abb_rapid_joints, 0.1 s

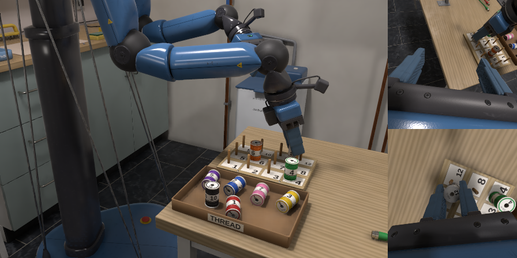R joints 10 9 88 6 -78 162, 565 -279 850, 34 4 -94, 13 -99 0, 26. L joints -21 -3 110 30 -56 147, 511 -44 977, 54 -65 -54, -75 -66 3, 94. Torso joints 746. Base. Camera 398 -1051 1226, -9 91 -40, 100 9 0
T_ROB_R: MoveAbsJ [10.1,9.4,87.7,6.0,-78.0,161.9], vmax, fine, tool0;
T_ROB_R: g_MoveTo 26.5;
T_ROB_L: MoveAbsJ [-20.6,-3.4,109.5,29.8,-56.3,147.4], vmax, fine, tool0;
T_ROB_L: g_MoveTo 94.0;
Set_torso [745.9];
Set_base [0.0,0.0,0.0];

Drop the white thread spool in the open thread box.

T_ROB_R: MoveAbsJ [10.1,9.4,88.0,6.0,-78.5,161.9], vmax, fine, tool0;
T_ROB_R: g_MoveTo 0.5;
